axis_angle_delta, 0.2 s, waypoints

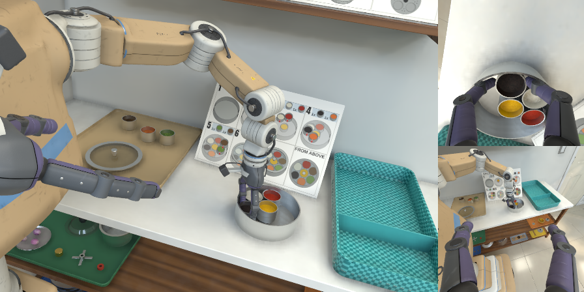R 279 -28 457, 18 86 -47, 96 -25 -8, 126, tips 0 -74 146, 0 74 147. L 380 476 46, 2 2 -100, -53 85 0, 48, tips 0 32 146, 0 -32 146. Base. Camera 473 -286 659, -21 84 -50, 94 31 12

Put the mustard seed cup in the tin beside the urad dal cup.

right position: 0.0 0.0 0.0; rotation: 0.76 -0.65 0.06 0.1
left position: 0.0 0.0 -0.1; rotation: 0.13 -0.98 0.12 0.1; gripper: 3.3; thumb: 0.0 -0.5 -0.1; index: 0.0 0.7 -0.1
base: 0.0 0.0 0.0
